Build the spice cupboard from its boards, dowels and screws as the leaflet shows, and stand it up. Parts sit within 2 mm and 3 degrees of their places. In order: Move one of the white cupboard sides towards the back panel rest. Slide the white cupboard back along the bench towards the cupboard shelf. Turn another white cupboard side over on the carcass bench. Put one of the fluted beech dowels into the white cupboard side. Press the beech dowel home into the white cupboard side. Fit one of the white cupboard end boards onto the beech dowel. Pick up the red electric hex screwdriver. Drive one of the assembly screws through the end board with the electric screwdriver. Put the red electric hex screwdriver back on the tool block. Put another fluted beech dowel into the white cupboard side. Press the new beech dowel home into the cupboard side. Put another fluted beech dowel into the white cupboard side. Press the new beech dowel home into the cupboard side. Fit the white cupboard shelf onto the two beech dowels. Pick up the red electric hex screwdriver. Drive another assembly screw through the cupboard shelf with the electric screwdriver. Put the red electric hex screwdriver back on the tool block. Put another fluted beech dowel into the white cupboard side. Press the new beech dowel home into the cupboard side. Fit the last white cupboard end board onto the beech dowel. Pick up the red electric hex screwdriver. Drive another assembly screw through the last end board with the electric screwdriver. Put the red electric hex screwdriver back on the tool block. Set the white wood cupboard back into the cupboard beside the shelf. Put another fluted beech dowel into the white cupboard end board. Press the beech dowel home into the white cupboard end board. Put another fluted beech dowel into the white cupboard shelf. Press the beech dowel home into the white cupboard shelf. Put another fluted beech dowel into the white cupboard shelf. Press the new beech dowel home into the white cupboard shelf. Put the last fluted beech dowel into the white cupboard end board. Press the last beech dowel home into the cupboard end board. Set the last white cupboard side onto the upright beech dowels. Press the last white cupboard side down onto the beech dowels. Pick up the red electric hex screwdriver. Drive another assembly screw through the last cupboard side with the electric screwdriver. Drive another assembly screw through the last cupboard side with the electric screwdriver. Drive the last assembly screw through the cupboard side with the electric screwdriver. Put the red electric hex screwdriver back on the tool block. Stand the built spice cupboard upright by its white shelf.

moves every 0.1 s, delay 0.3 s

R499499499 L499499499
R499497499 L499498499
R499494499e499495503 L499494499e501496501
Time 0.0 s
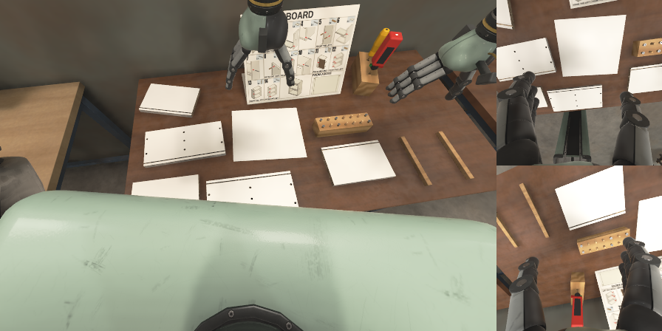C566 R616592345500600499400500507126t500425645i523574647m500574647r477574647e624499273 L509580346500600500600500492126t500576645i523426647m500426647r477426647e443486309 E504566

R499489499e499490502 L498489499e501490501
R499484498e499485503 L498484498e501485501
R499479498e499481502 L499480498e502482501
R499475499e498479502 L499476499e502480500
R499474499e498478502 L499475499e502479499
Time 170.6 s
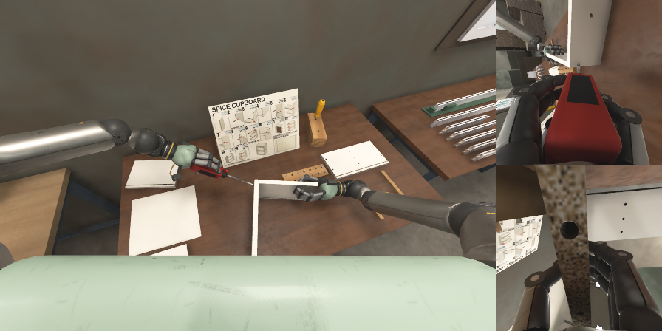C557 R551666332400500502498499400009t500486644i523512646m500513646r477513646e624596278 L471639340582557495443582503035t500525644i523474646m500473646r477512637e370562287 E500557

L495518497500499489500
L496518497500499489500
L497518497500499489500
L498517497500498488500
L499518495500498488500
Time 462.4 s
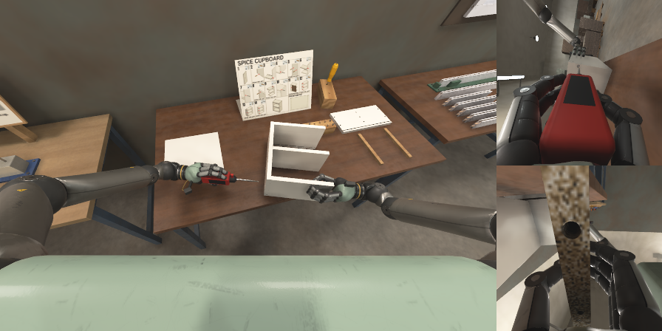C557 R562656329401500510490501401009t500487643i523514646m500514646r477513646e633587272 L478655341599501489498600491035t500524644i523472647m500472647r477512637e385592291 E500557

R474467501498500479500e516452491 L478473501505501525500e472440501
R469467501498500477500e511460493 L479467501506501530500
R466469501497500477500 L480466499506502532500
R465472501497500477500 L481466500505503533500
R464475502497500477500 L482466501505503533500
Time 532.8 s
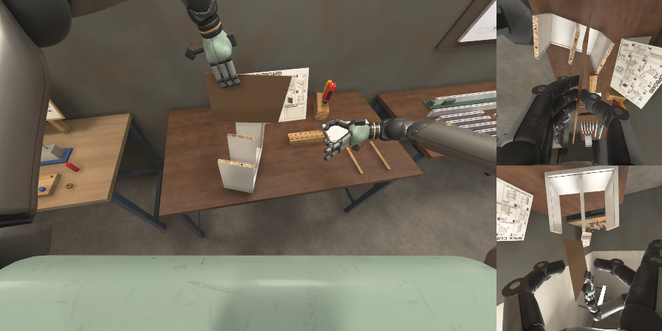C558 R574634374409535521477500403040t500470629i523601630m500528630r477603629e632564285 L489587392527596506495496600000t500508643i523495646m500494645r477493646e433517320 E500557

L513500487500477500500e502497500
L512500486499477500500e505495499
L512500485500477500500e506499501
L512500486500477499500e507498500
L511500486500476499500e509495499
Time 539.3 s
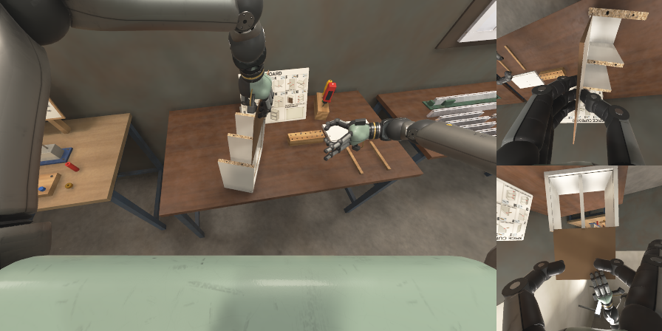C558 R574634374409535521477500403040t500470629i523601630m500528630r477603629e633564285 L510599373517595525403511522000t500508643i523495646m500494645r477493646e434516320 E500557

hold
L499497498500499499500
hold
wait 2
L498499499
hold
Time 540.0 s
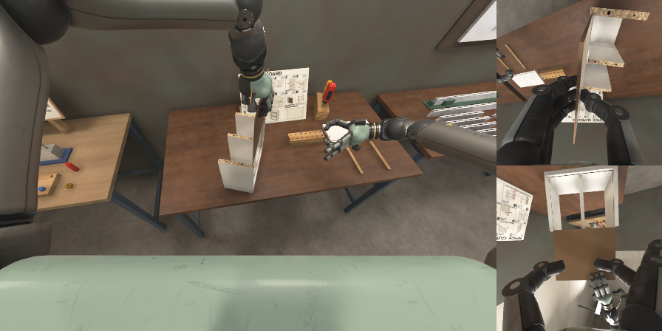C558 R574634374409535521477500403040t500470629i523601630m500528630r477603629e633564285 L511599373517595525403512521000t500508643i523495646m500494645r477493646e433516320 E500557

hold
hold
L498498499500501500500
hold
hold
L498499498501500500500
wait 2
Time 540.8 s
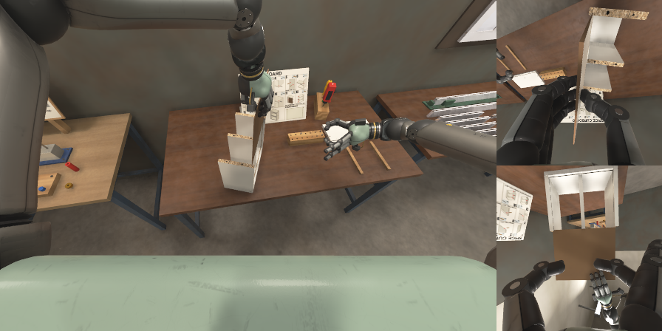C558 R574634374409535521477500403040t500470629i523601630m500528630r477603629e633564285 L510599373517595525403512522000t500508643i523495646m500494645r477493646e433516320 E500557

L499500499
L499501499
L499502498
L499502498
hold
hold
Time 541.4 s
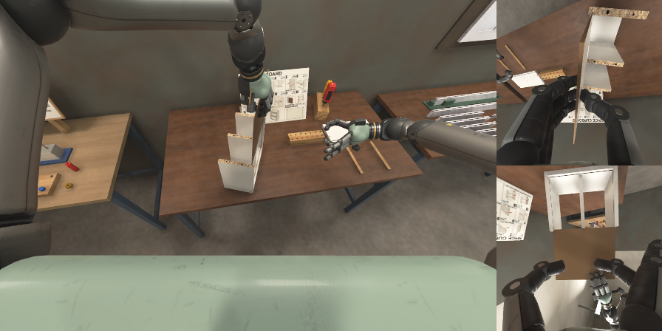C558 R574634374409535521477500403040t500470629i523601630m500528630r477603629e633564285 L510599374517595525403511522000t500508643i523495646m500494645r477493646e433517320 E500557

hold
L498501497501500500500
L498504495502500500500
L498506495502500499500
L498506495502500499500
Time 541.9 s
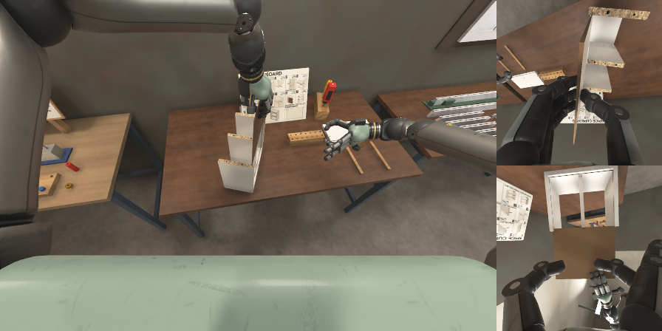C558 R574634374409535521477500403040t500470629i523601630m500528630r477603629e633564285 L510600373517595525403511522000t500508643i523495646m500494645r477493646e433517320 E500557

L498507496
L498508498e503503502
L498506499
L499501499
hold
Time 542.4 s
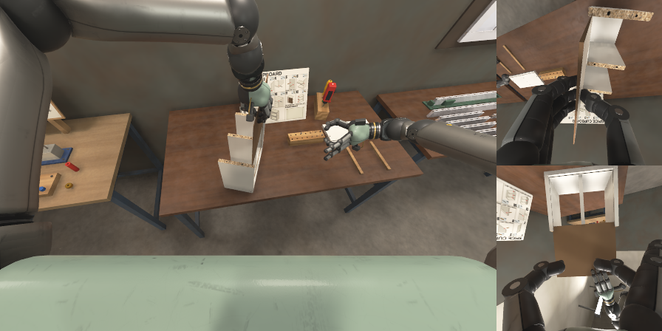C558 R574634374409535521477500403040t500470629i523601630m500528630r477603629e633564285 L510605372518594528403512522000t500508643i523495646m500494645r477493646e431519321 E500557

hold
hold
L498504498
L498511498
L499514498501500500500
L499513498
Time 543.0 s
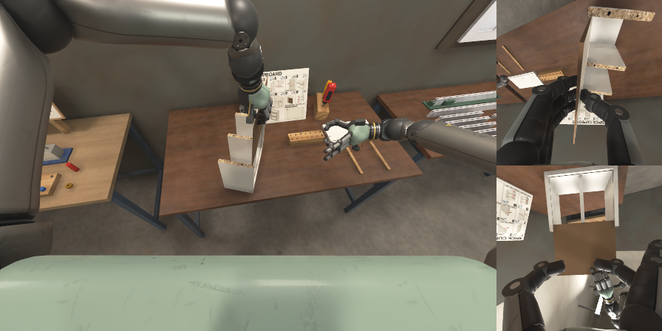C558 R574634374409535521477500403040t500470629i523601630m500528630r477603629e633564285 L510607372518595528403512522000t500508643i523495646m500494645r477493646e432520321 E500557

L498512498
L498510498
L499504498501500499500
L499501498
Lt500468479r500524485
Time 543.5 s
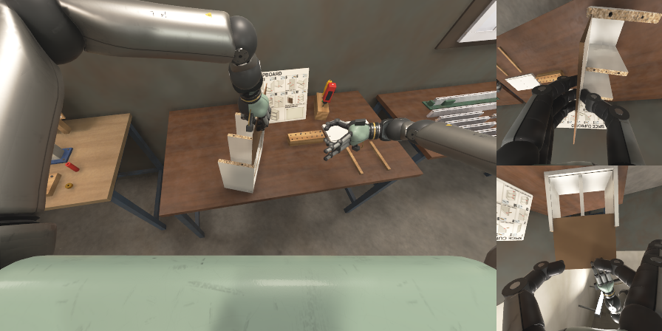C558 R574634374409535521477500403040t500470629i523601630m500528630r477603629e633564285 L510614372518594528403511522000t500508643i523495646m500494645r477494646e432524323 E500557

hold
L498500499
L498507499
L499516499
L499522499
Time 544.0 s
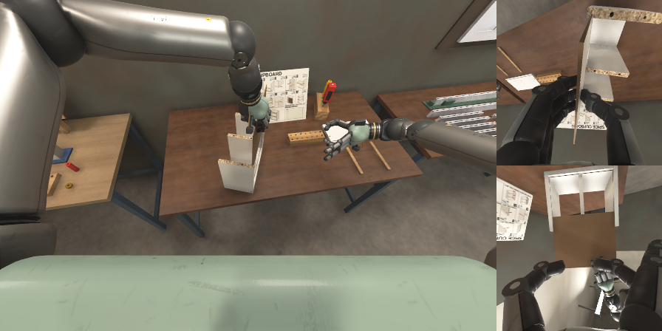C558 R574634374409535521477500403040t500470629i523601630m500528630r477603629e633564285 L510615372518594528403512522000t500508644i523495646m500494645r477494646e431525323 E500557

L499524499e506513504
L499525498
L499525498
L499525498
L499525499
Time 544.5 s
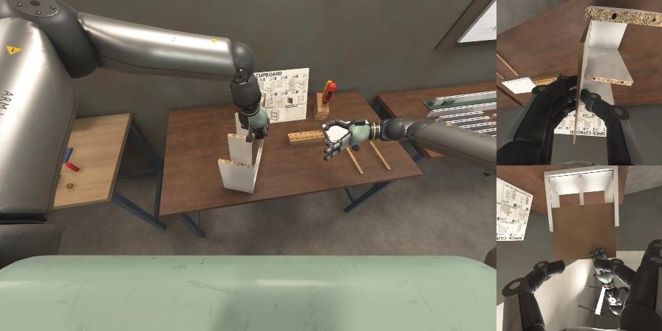C558 R574634374409535521477500403040t500470629i523601630m500528630r477603629e633564285 L510626372518594528403512522000t500508644i523495646m500494645r477494646e432530324 E500557

L499524499
L499525499
L499525498e507515502
L499524498
L499523499
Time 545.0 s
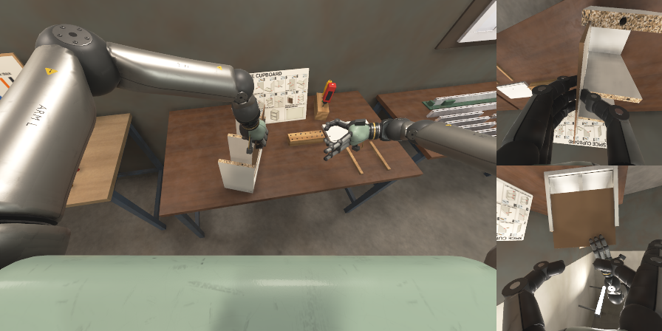C558 R574634374409535521477500403040t500470629i523601630m500528630r477603629e633564285 L510640372518594528403512522000t500508644i523495646m500494645r477494646e434539326 E500557

L499522499
L499518498
L499513498
L499509499
L499507499
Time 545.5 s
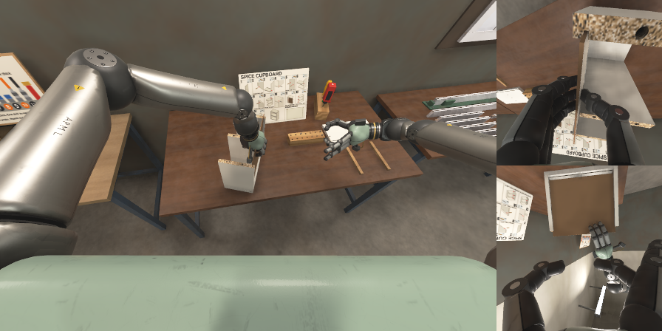C558 R574634374409535521477500403040t500470629i523601630m500528630r477603629e633564285 L510654372518594528403512522000t500508644i523495646m500494645r477494646e436547327 E500557

L499503498
L499503498
hold
hold
L499501498t500483491i500511495m500512494r500513493
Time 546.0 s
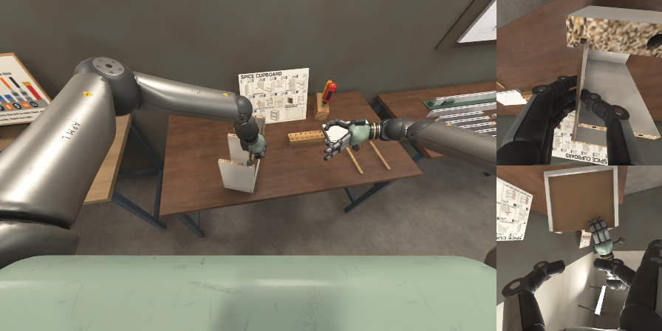C557 R574634374409535521477500403040t500470629i523601630m500528630r477603629e633564285 L510658373518594529403512522000t500508644i523495646m500494645r477494646e437551327 E500557

L499499498t500501500i500501500m500501500r500501500
Li500499500m500499500r500499500
L499499498500500500500
Lt500500499i500499500m500499500r500499500
Li500499500m500499500r500499500
Lt500504500i500495500m500495500r500495500
Lt500510500i500489500m500490500r500491500
L499499499t500516500i500486500m500488500r500488500
Lt500514501i500486500m500487501r500487500
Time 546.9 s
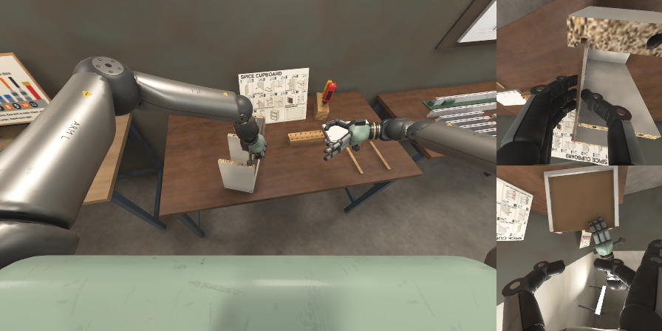C558 R574634374409535521477500403040t500470629i523601630m500528630r477603629e633564285 L510657372518594528403512522002t500511644i523493647m500492646r477491646e437551327 E500557

Lt500509501
hold
L498498499t500501500m500497500
L498491499
L499483499e502487500
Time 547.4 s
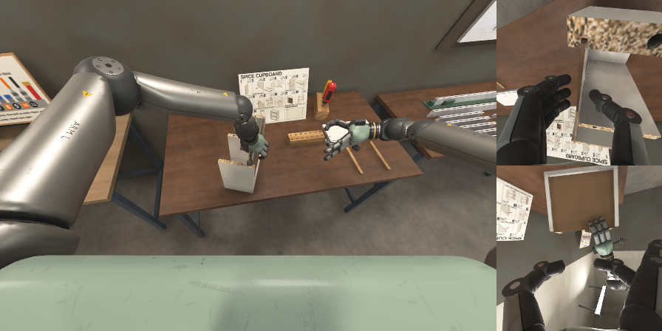C558 R574634374409535521477500403040t500470629i523601630m500528630r477603629e633564285 L510657372518594528403512522030t500526645i523477647m500478646r477477646e437551327 E500557

L499474499e501483500
L499467499e498480499
L499465498
L499467499
L499473499
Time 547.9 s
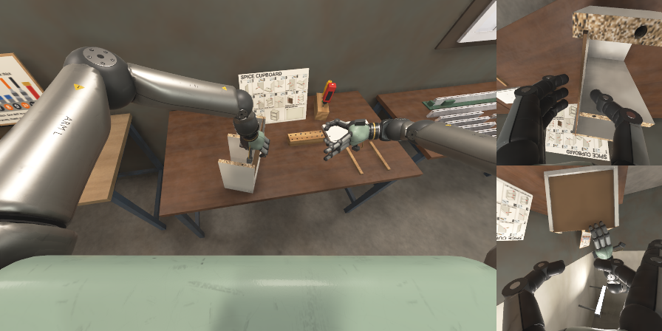C558 R574634374409535521477500403040t500470629i523601630m500528630r477603629e633564285 L510649372518594529403512522034t500526645i523475647m500475647r477475646e435543327 E500557

L499481499
L499490499
hold
hold
hold
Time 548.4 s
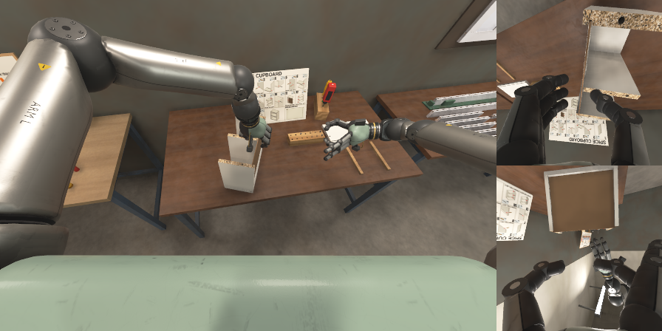C558 R574634374409535521477500403040t500470629i523601630m500528630r477603629e633564285 L510636372518594528403512522034t500526645i523475647m500475647r477475646e434537326 E500557

hold
Rt500495506m500505506
Rt500481515m500519514
Rt500469517m500535516
Rt500464512m500539510
hold
Rt500481499m500513499
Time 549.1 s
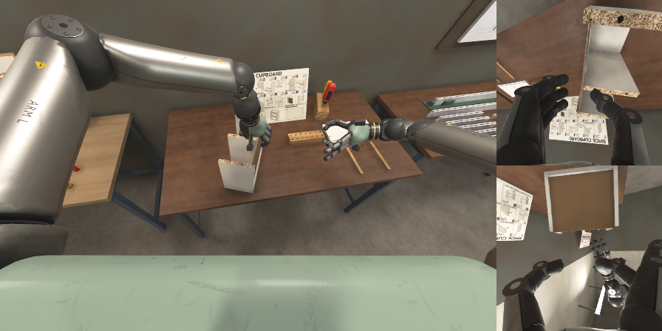C558 R574634374409535521477500403052t500465635i523601630m500535637r477603629e633564285 L510635372518594528403512522034t500526645i523475647m500475647r477475646e434536326 E500557

Rt500490498
hold
Rt500500499m500498500
R498497499t500505500m500495500
R498496499t500509500m500492500
Rt500510500m500490500
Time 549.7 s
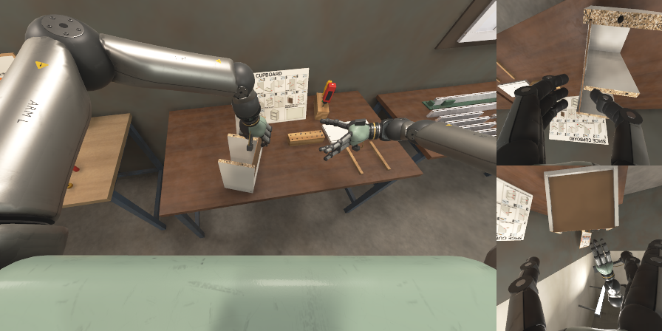C558 R574634374409535521477500403126t500425645i523601630m500574647r477603629e633564285 L510635372518594528403512522034t500526645i523475647m500475647r477475646e434536326 E500557

Rt500510500m500489500
Rt500508500m500489500
Rt500506499m500489499
Rt500506499m500489500
Rt500506499m500489500 B501499502
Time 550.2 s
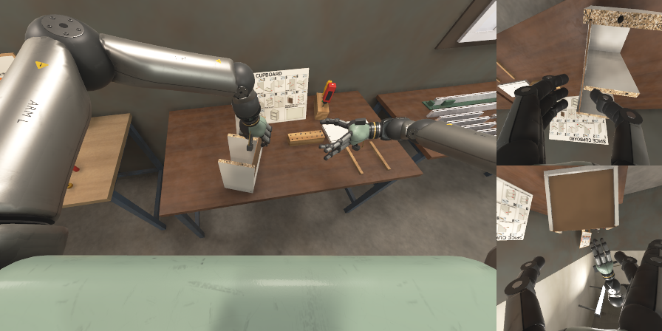C558 R574633374409535521477500403108t500436646i523601630m500562647r477603629e633564285 L510635372518594528403512522034t500526645i523475647m500475647r477475646e434536326 E500557

Rt500507499m500489500 B507495507
Rt500508500m500488500 B517489516
Rt500509500m500488500 B527484525
R501502504t500509500m500488500 B536479532
Rt500509500m500488500 B542475538
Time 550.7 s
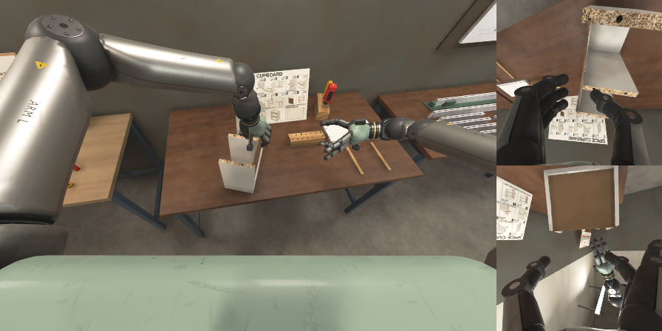C557 R574633374409535521477500403083t500445645i523601630m500546647r477603629e634564286 L510635373518594529403512522034t500526645i523475647m500475647r477475646e434536327 E500557

Rt500509500m500488500 B546473542
Rt500509500m500488500 B547473543
Rt500510500m500493500 B548473544
Rt500511500m500495500 B545474542
Rt500512500m500496500 B541476538
